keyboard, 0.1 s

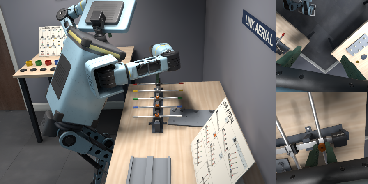R 76 761 1627, 0 100 0, 7 0 100, 20. L -252 491 1869, 0 100 0, -43 0 90, 110. Base. Camera 1628, -3 46 89, 100 7 0

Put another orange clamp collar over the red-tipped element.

R> x19
